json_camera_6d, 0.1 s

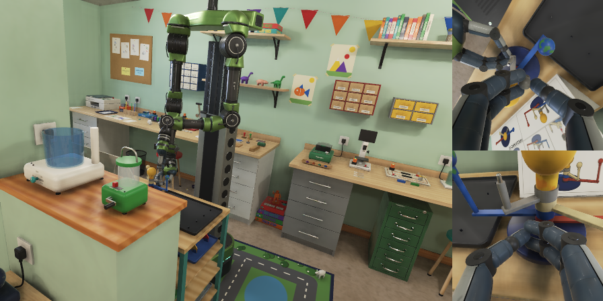R -375 188 1497, -34 57 -75, -94 -19 28, 0, tips 0 -5 144, 12 4 146, -12 3 145. L -346 90 1403, -18 92 35, 7 37 -93, 5, tips 0 11 146, 12 -11 146, -12 -11 147. Base. Camera 1443, 11 -95 -29
{"right": {"position": [-0.375, 0.188, 1.497], "rotation": [-0.019, -0.798, -0.602, -0.939, -0.192, 0.285], "gripper": 0.000, "thumb": [0.000, -0.005, 0.144], "index": [0.012, 0.004, 0.146], "middle": [-0.012, 0.003, 0.145]}, "left": {"position": [-0.346, 0.090, 1.403], "rotation": [0.980, 0.144, 0.137, 0.075, 0.372, -0.925], "gripper": 0.005, "thumb": [0.000, 0.011, 0.146], "index": [0.012, -0.011, 0.146], "middle": [-0.012, -0.011, 0.147]}, "base": [0.000, 0.000, 0.000]}

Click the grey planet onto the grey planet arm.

{"right": {"position": [-0.376, 0.191, 1.500], "rotation": [-0.022, -0.792, -0.611, -0.938, -0.195, 0.286], "gripper": 0.001, "thumb": [0.000, -0.004, 0.144], "index": [0.012, 0.004, 0.146], "middle": [-0.012, 0.005, 0.146]}, "left": {"position": [-0.353, 0.089, 1.434], "rotation": [0.983, 0.168, 0.069, 0.001, 0.378, -0.926], "gripper": 0.000, "thumb": [0.000, 0.006, 0.144], "index": [0.012, -0.007, 0.145], "middle": [-0.012, -0.007, 0.146]}, "base": [0.000, 0.000, 0.000]}
